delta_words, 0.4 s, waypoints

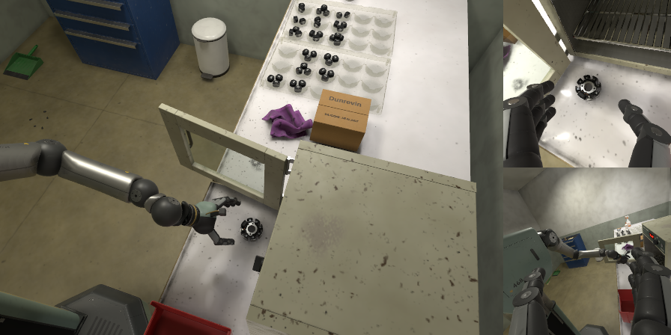R -367 482 -177, 2 7 100, 96 27 -4, 126, tips 0 -75 145, 23 74 147, 0 74 147, -23 74 147. L -83 950 378, 64 75 17, -1 23 -97, 98, tips 0 58 145, 23 -57 147, 0 -57 147, -23 -57 147. Camera 1084, -2 86 52, 100 2 0

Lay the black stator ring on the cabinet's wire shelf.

R right 0 tipaway 0 L right 1 down 12 away 1 tipnear 7 ccw 10 tipright 2 open 1t500500500i500500500m500500500r500500500
